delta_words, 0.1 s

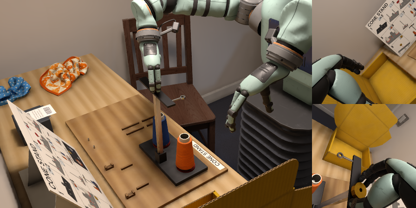R -30 448 788, 0 100 0, -1 0 -100, 32, tips 13 17 105, 20 62 105, 5 61 105. L 161 388 538, 0 100 0, 89 0 46, 81, tips 13 10 103, 18 -89 104, 3 -90 105. Base. Camera 747, -3 54 84, 100 6 0

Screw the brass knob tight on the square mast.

R down 1 near 1 ccw 25 close 1t500502500i500500500m500500500 L right 0 tipaway 0 B500500500
